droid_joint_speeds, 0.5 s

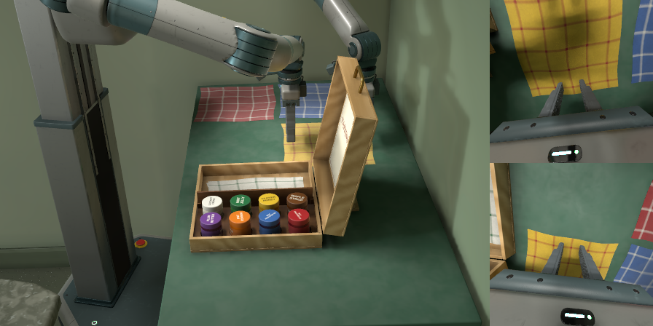R joints 72 2 -109 87 -108 71 -102, 506 90 836, 0 0 -100, -23 97 0, 38. L joints 77 16 -111 63 90 -62 62, 699 127 835, -1 0 -100, -23 97 0, 41. Torso joints 848. Base. Camera 811 -1515 1751, -23 82 -52, 97 24 -5

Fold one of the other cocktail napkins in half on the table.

[-0.01, -0.01, 0.00, -0.04, 0.00, -0.01, -0.03, 0.70, -0.02, -0.02, 0.01, -0.05, 0.01, 0.00, -0.04, 0.68, 0.000, 0.000, 0.000, 0.000]
